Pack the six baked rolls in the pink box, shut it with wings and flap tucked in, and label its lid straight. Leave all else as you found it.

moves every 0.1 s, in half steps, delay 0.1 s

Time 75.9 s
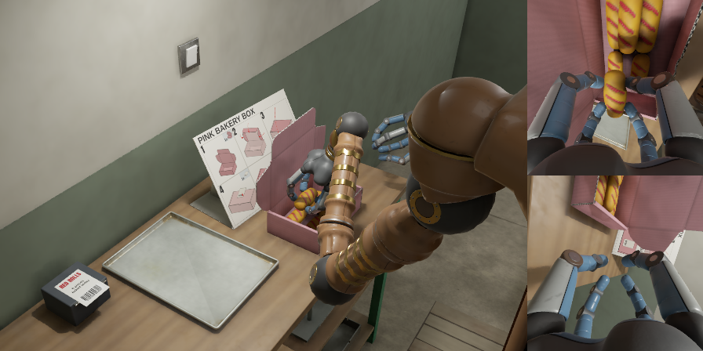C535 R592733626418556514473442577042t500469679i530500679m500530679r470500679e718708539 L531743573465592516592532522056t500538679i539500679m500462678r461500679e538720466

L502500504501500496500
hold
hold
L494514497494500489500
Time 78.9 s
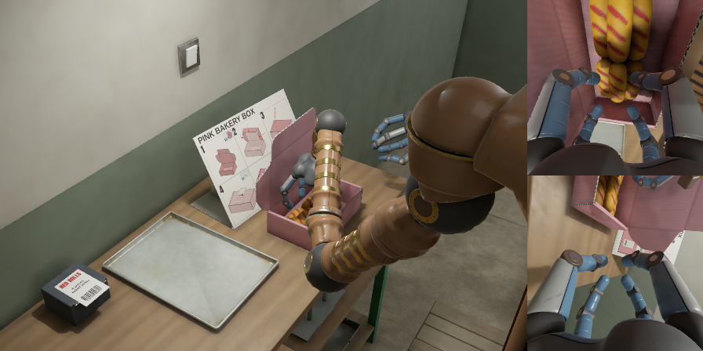C535 R592733626418556514473442577042t500469679i530500679m500530679r470500679e718708539 L531750575480598508596518519079t500550679i549500679m500451679r451500679e535716471

L499456466524512525500
L495460452522520520500
L492462444521524519500
L489464441519524518500
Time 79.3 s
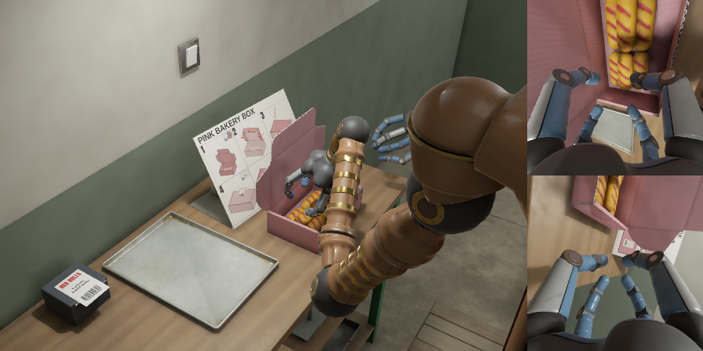C535 R592733626418556514473442577042t500469679i530500679m500530679r470500679e718708539 L531739569464589528593533515079t500549679i549500679m500451679r451500679e539724458

L489466441519524518500
L489466444519524515500
L489468447519522515500
L490470449518520516500
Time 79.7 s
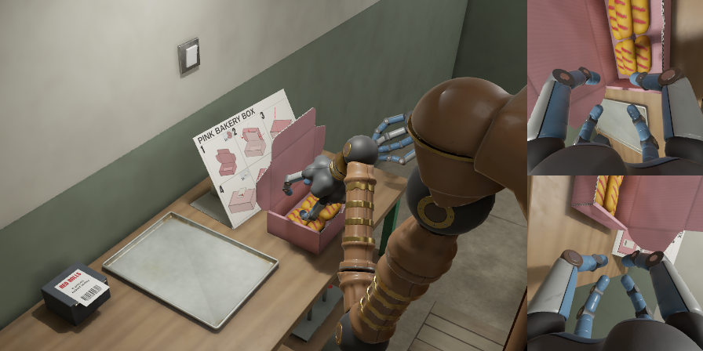C535 R592733626418556514473442577042t500469679i530500679m500530679r470500679e718708539 L528731557462579548591542503079t500549679i549500679m500451679r451500679e553733437

L491472454516518515500
L493478461513514512500
L492486473509508508500e550500467
L495494487504504504500
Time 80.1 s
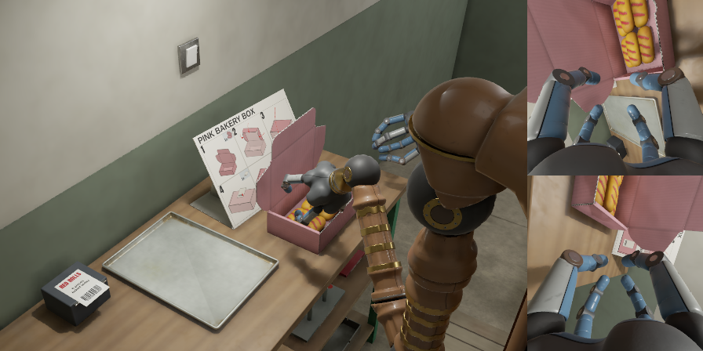C535 R592733626418556514473442577042t500469679i530500679m500530679r470500679e718708539 L527724548462569562586551496079t500549679i549500679m500451679r451500679e576736422

L498500496
hold
hold
B496498504
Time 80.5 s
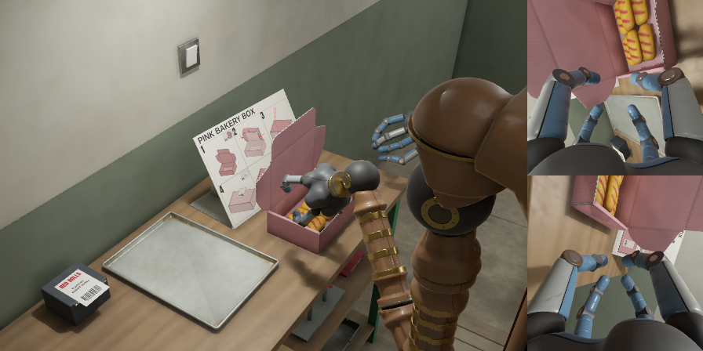C535 R592733626418556514473442577042t500469679i530500679m500530679r470500679e718708539 L526723547462567564585553495079t500549679i549500679m500451679r451500679e579736420

B485492515
B473484529
B465478538
B464478538
